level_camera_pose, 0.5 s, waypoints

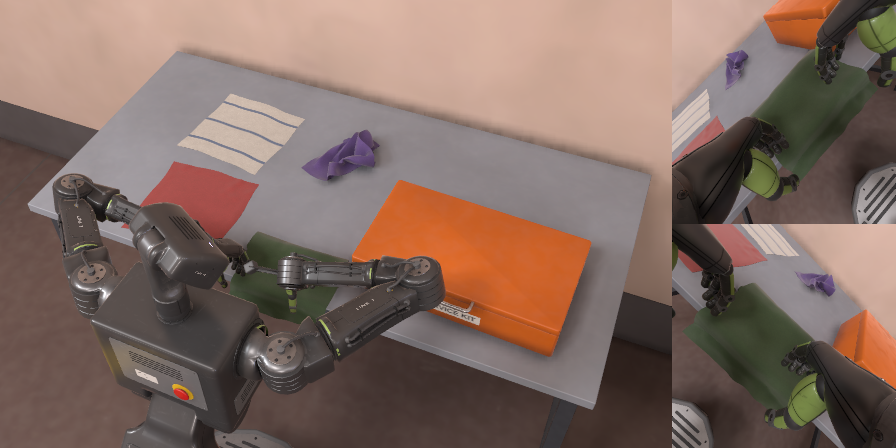R -127 1514 1140, -5 100 -7, 21 8 98, 69, tips 15 5 124, 21 89 126, 4 88 125, -12 88 122, -27 89 109. L -292 1518 1203, 0 99 -13, -66 -10 -74, 41, tips 15 -19 124, 21 -75 125, 4 -74 125, -12 -74 122, -28 -77 109. Base. Camera 1562, -2 74 67, 100 2 0
R468879535495600493521508598069t500500500i500500500m500500500r500500500l500500500 L427879551500599487434490426041t500500500i500500500m500500500r500500500l500500500 B500500500

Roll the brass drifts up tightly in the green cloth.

R468869535495600493521508598068t500501500l500502500 L425869553m500499500
